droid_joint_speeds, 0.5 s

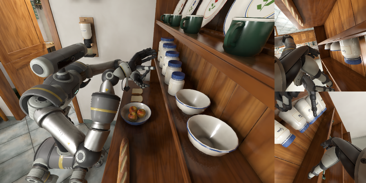R joints 91 35 -33 120 23 -50 -42, 671 -113 1380, 95 -18 24, 12 96 26, 81, tips 13 -10 103, 18 89 104, 3 90 105, -11 90 102, -24 88 86. L joints 110 42 -81 111 -16 -4 -41, 657 -40 1267, 57 -51 64, 7 81 58, 81, tips 13 10 103, 18 -89 104, 3 -90 105, -11 -90 102, -24 -88 86. Torso joints 191. Camera 613 -650 1559, -2 85 -53, 100 4 2

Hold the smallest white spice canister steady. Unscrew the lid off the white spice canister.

[0.74, -0.85, -0.31, -1.18, -0.13, -1.09, 0.34, 0.11, 0.000, 0.027, 0.006, 0.000, -0.014, 0.005, 0.000, -0.008, 0.000, 0.000, -0.010, 0.000, 0.000, -0.007, 0.003, 0.14, -0.26, -0.08, 0.04, 0.75, -0.77, 0.39, 0.00, 0.000, 0.000, 0.000, 0.000, 0.000, 0.000, 0.000, 0.000, 0.000, 0.000, 0.000, 0.000, 0.000, 0.000, 0.000, -0.001]
